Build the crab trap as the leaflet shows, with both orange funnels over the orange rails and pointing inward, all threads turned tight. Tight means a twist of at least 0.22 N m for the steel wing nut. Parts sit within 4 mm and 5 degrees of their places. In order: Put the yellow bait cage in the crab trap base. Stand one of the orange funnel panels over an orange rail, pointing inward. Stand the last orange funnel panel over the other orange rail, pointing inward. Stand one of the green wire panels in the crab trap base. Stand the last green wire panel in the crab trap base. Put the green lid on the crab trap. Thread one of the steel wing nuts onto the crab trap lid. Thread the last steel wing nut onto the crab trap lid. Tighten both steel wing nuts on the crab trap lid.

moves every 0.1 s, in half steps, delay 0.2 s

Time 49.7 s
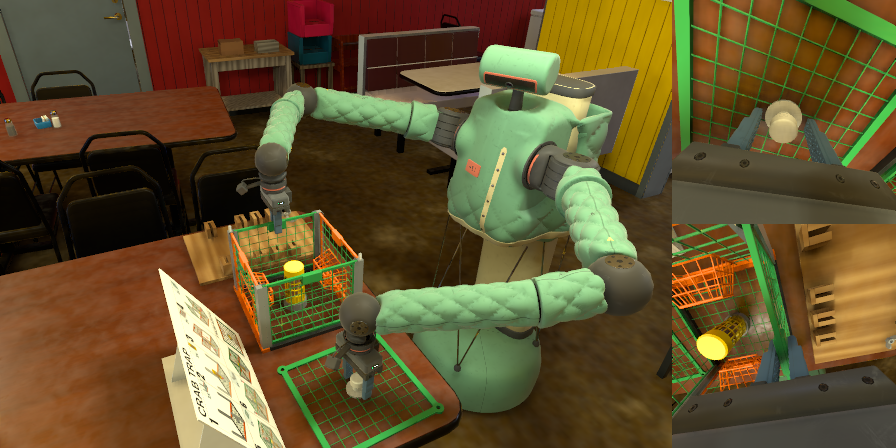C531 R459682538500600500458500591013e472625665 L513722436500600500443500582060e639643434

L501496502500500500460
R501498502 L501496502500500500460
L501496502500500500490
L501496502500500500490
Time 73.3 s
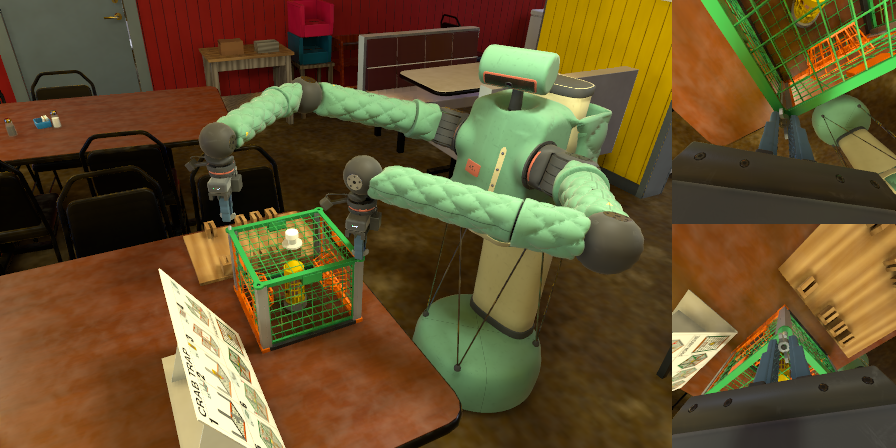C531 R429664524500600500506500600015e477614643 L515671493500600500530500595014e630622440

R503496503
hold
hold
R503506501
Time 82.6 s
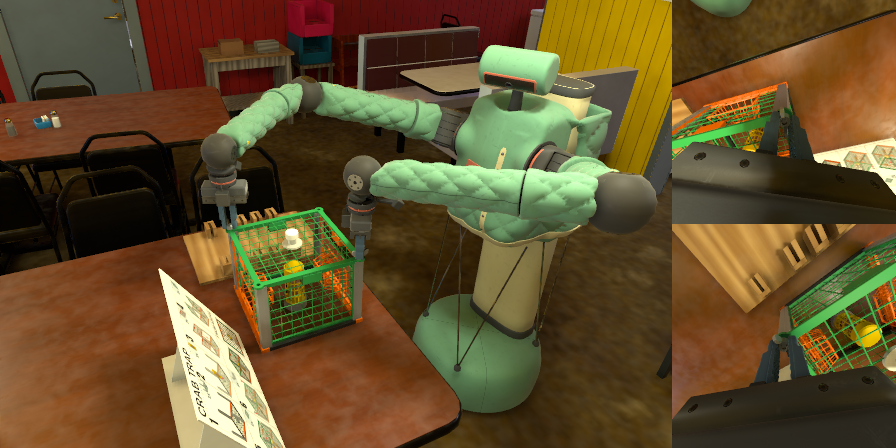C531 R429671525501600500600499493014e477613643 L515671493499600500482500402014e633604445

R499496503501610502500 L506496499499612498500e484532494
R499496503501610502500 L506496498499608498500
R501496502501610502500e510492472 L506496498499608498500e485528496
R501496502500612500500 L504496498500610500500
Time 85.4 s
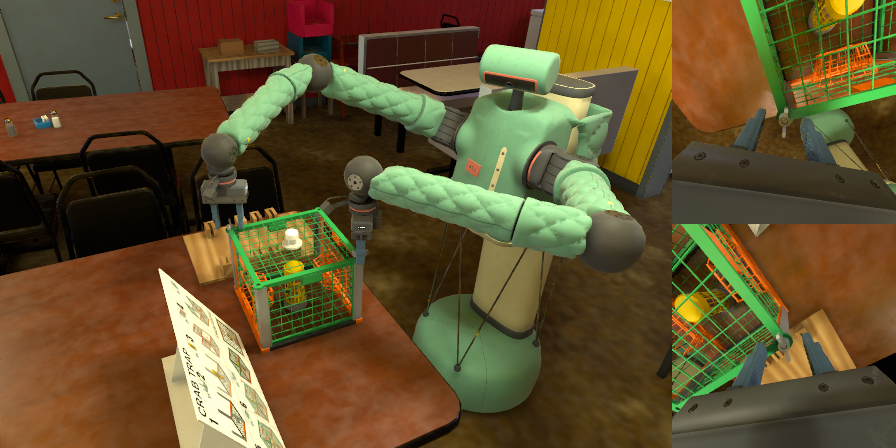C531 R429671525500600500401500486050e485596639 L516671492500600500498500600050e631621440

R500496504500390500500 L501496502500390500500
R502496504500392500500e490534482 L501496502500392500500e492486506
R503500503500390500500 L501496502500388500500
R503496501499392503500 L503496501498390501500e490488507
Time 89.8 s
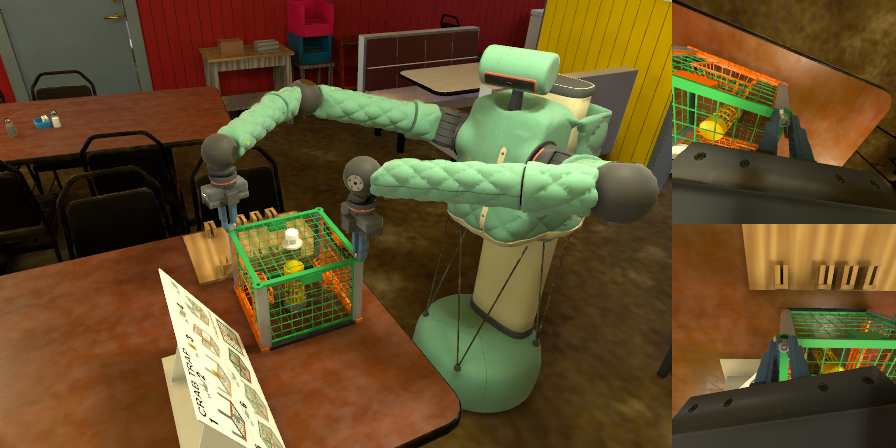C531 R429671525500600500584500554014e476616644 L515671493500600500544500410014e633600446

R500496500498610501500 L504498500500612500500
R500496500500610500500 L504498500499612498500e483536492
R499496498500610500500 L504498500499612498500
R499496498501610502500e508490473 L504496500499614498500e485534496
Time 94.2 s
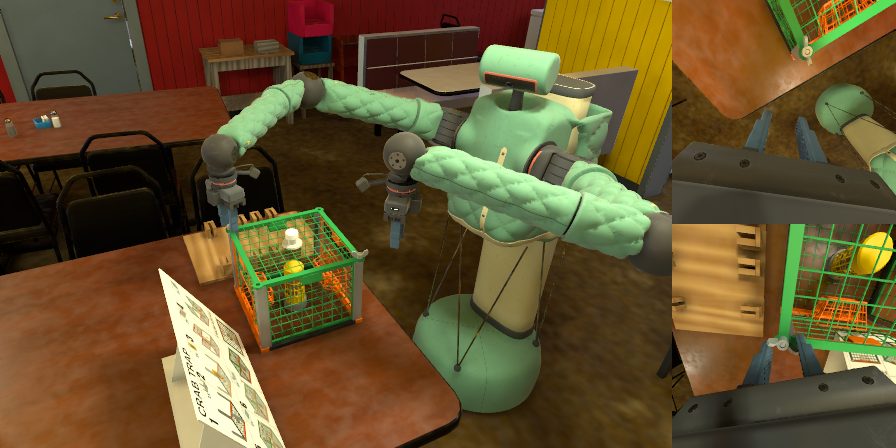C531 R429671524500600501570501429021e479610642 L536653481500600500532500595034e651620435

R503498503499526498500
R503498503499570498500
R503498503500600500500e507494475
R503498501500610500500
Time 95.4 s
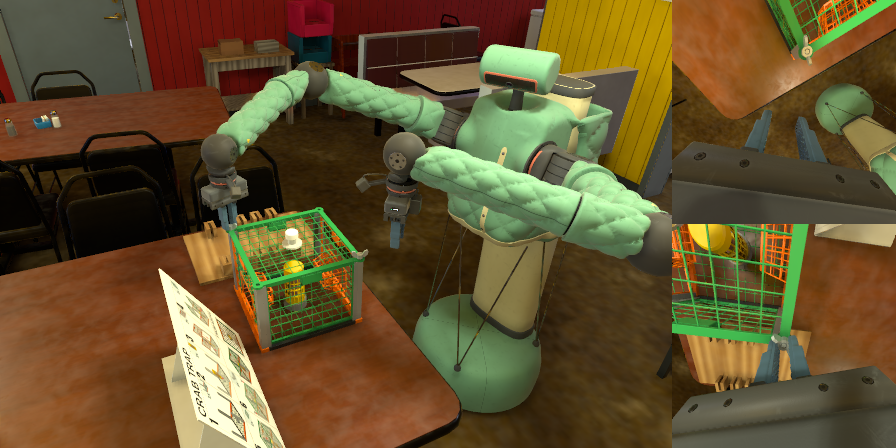C531 R429671525500600501424501435015e482601640 L536653481500600500532500595034e651620435

hold
hold
L502496504
L499496507
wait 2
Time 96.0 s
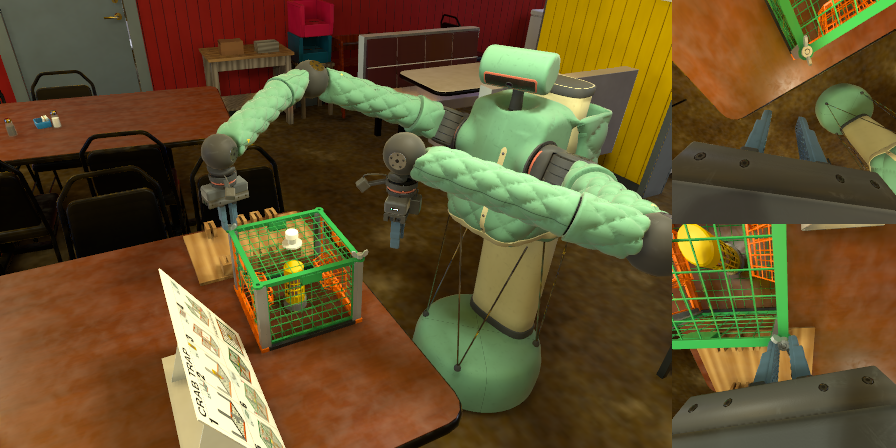C531 R429671525500600501418500442015e482600641 L536653481500600500532500595034e651620435

hold
R502496499498504501519
hold
hold
hold
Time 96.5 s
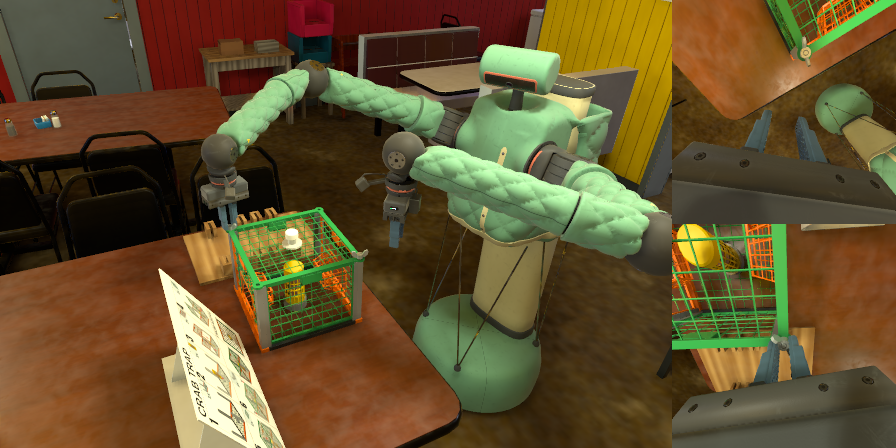C531 R429671525500600501418500442015e482600641 L535653482500600500532500595034e651620435

hold
R500498504
R500488504
R502468504
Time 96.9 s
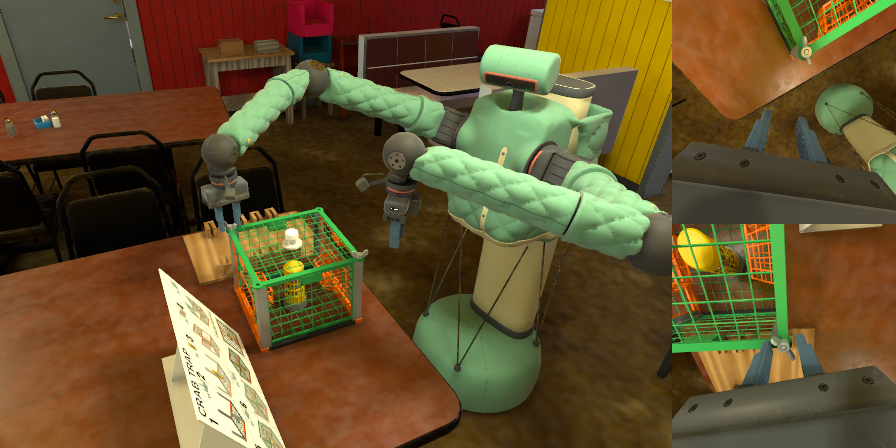C531 R429671524500600500418500443034e482600640 L535653482500600500532500595034e651620435

R501446508
R502432519
R504432544e506478515
R504446575
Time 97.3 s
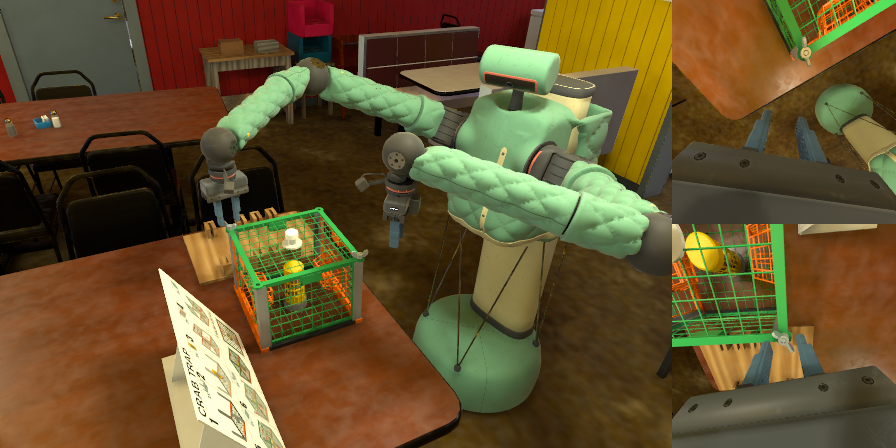C531 R429665525500600500417500444034e483598641 L535653482500600500532500595034e651620435

R502464592
R500480591 L500496504
R501492569
R504496544
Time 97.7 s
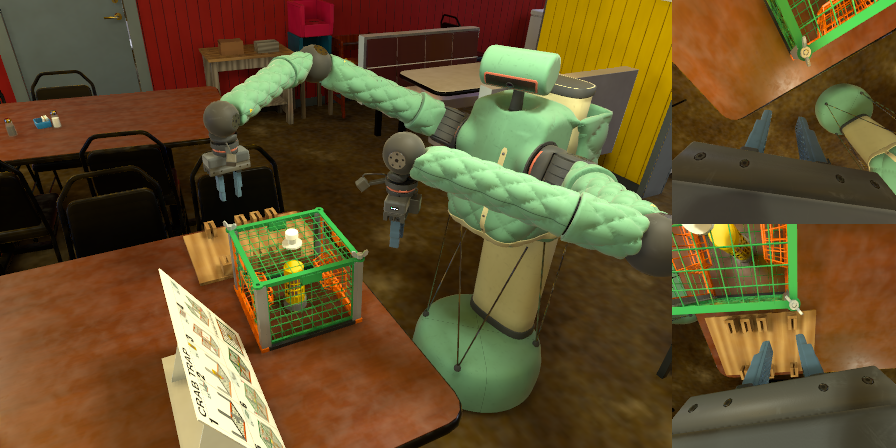C531 R430654539499600500417499444034e485591655 L535653482500600500532500595034e651620435

R503498523
hold
R502496504
hold
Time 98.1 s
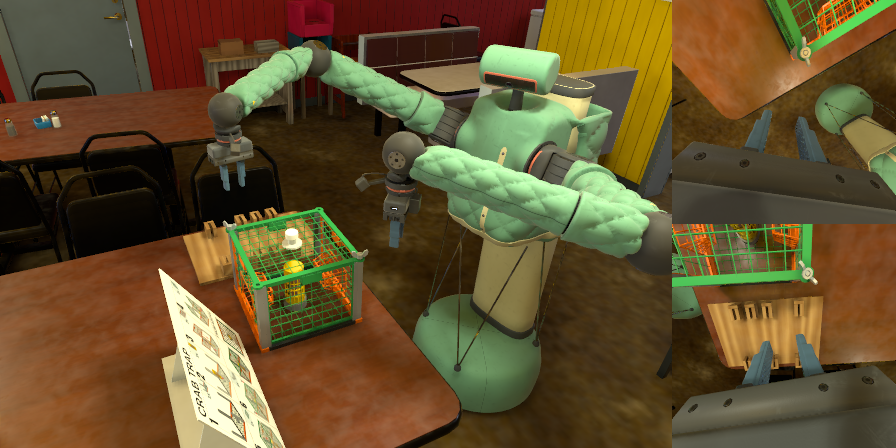C531 R430653549500600500417500444034e484590665 L535653482500600500532500595034e651620435

hold
hold
hold
hold
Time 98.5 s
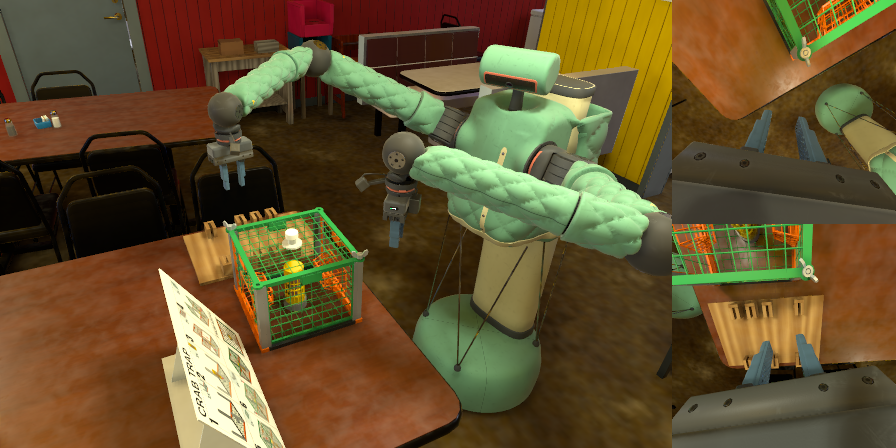C531 R430653550500600500417500444034e484590666 L535653482500600500532500595034e651620435

hold
hold
hold
hold
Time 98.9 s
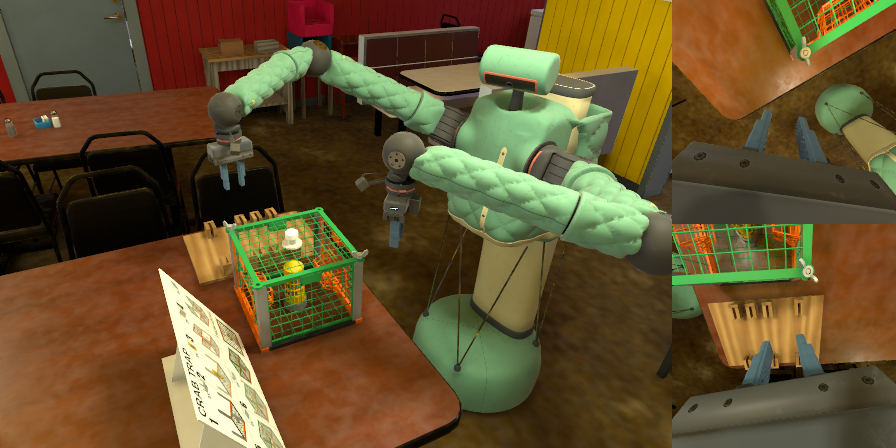C531 R430653550500600500417500444034e484590666 L535653482500600500532500595034e651620435

hold
hold
hold
hold
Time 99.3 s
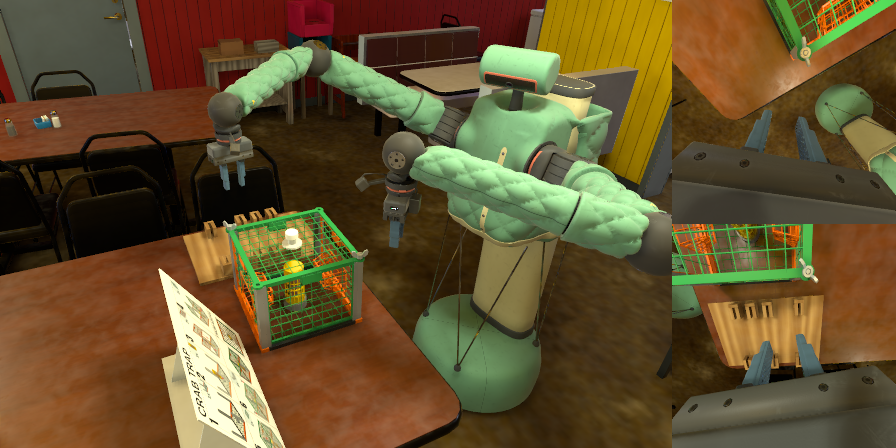C531 R430653550500600500417500444034e484590666 L535653482500600500532500595034e651620435

done
